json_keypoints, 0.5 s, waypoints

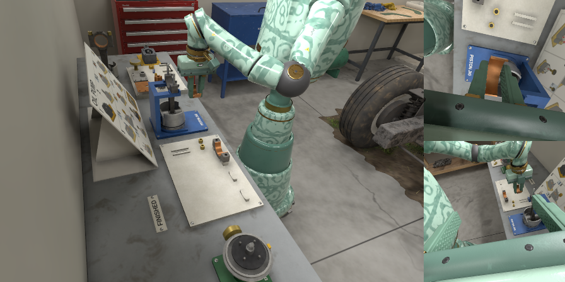R 365 -48 450, -17 90 -40, 98 21 6, 110. L 410 288 179, 2 0 -100, 96 27 2, 21. Base. Camera 460 1061 612, -12 -77 -63, -99 9 8
{"right": {"points": [385.5, -156.6, 497.7, 301.4, -62.2, 446.5, 428.2, -34.7, 453.9]}, "left": {"points": [408.5, 288.0, 299.2, 429.9, 294.0, 179.6, 390.8, 283.0, 178.9]}, "base": [0.0, 0.0, 0.000]}

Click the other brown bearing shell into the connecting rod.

{"right": {"points": [385.4, -156.9, 497.6, 301.3, -62.4, 446.4, 428.1, -34.9, 453.9]}, "left": {"points": [462.3, 207.2, 331.4, 473.4, 209.6, 211.5, 454.3, 203.8, 211.3]}, "base": [0.0, -0.1, 0.000]}
